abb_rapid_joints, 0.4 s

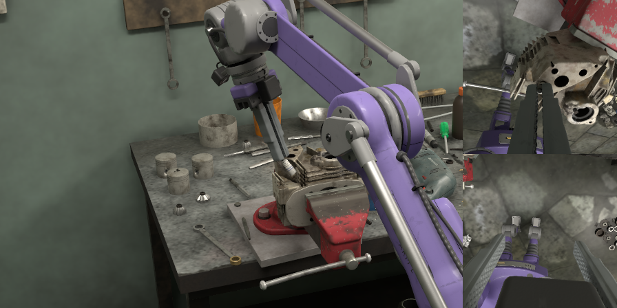R joints -10 13 41 -1 82 10, 400 -109 1277, 0 0 -100, 0 -100 0, 80. L joints 11 41 70 14 96 -158, 561 237 1052, -19 -25 -95, 56 -82 11, 5. Torso joints 285. Camera -617 589 1576, 90 -20 -39, -25 -97 -7
T_ROB_R: MoveAbsJ [-10.2,12.5,40.9,-1.4,82.2,10.4], vmax, fine, tool0;
T_ROB_R: g_MoveTo 80.0;
T_ROB_L: MoveAbsJ [11.1,41.4,69.7,13.8,95.9,-158.0], vmax, fine, tool0;
T_ROB_L: g_MoveTo 4.8;
Set_torso [284.9];

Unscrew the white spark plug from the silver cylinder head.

T_ROB_R: MoveAbsJ [-10.2,12.4,40.9,-1.4,82.2,10.3], vmax, fine, tool0;
T_ROB_L: MoveAbsJ [11.0,41.1,69.9,13.5,95.8,-103.5], vmax, fine, tool0;
T_ROB_L: g_MoveTo 0.0;
